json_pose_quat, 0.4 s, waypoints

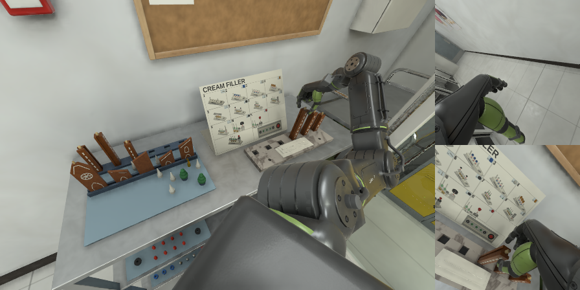R 138 -741 191, -1 -1 -100, 89 -45 -1, 23, tips 15 20 125, 15 73 125, 6 44 74, -10 40 66, -22 39 59. L 268 482 256, 1 1 -100, -85 -53 -1, 96, tips 15 12 123, 21 -106 124, 4 -106 125, -13 -107 122, -28 -104 102. Base. Head -52 46. Camera 68 -65 566, 43 -55 -72, -79 -61 0
{"right": {"position": [0.138, -0.741, 0.191], "rotation": [0.000, 0.851, 0.526, -0.005], "gripper": 0.023, "thumb": [0.015, 0.020, 0.125], "index": [0.015, 0.073, 0.125], "middle": [0.006, 0.044, 0.074], "ring": [-0.010, 0.040, 0.066], "little": [-0.022, 0.039, 0.059]}, "left": {"position": [0.268, 0.482, 0.256], "rotation": [0.004, -0.874, 0.486, -0.001], "gripper": 0.096, "thumb": [0.015, 0.012, 0.123], "index": [0.021, -0.106, 0.124], "middle": [0.004, -0.106, 0.125], "ring": [-0.013, -0.107, 0.122], "little": [-0.028, -0.104, 0.102]}, "base": [0.000, 0.000, 0.000], "head": [-0.913, 0.798]}

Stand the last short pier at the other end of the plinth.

{"right": {"position": [0.224, -0.621, 0.198], "rotation": [0.005, 0.851, 0.525, -0.020], "gripper": 0.024, "little": [-0.021, 0.039, 0.059]}, "left": {"rotation": [0.003, -0.874, 0.486, -0.001]}}
